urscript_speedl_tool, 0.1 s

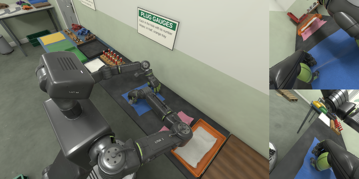R -25 780 559, -2 100 2, -64 -3 77, 15, tips 16 39 121, 21 69 125, 4 68 125, -12 67 121, -28 70 109. L 129 780 661, 2 100 -1, -64 2 77, 23, tips 16 -30 123, 21 -67 125, 4 -69 125, -13 -69 122, -27 -72 109. Base. Camera 794, -1 75 66, 100 1 0

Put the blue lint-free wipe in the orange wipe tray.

speedl(in_tool([0.000, 0.000, 0.000, 0.00, 0.00, 0.00]), a=5) # right
rq_move(225) # right
set_thumb([-0.007, -0.037, 0.012]) # right
set_index([0.002, 0.014, 0.006]) # right
set_middle([0.000, 0.000, 0.009]) # right
set_ring([0.000, 0.000, 0.000]) # right
set_little([0.000, 0.000, 0.000]) # right
speedl(in_tool([0.000, 0.000, 0.000, 0.00, 0.00, 0.00]), a=5) # left
rq_move(201) # left
set_thumb([0.000, -0.069, -0.016]) # left
set_index([-0.001, 0.031, -0.014]) # left
set_middle([0.000, 0.015, -0.015]) # left
set_ring([0.000, 0.000, 0.000]) # left
set_little([0.000, 0.000, 0.000]) # left
set_base([0.000, 0.000, 0.00])
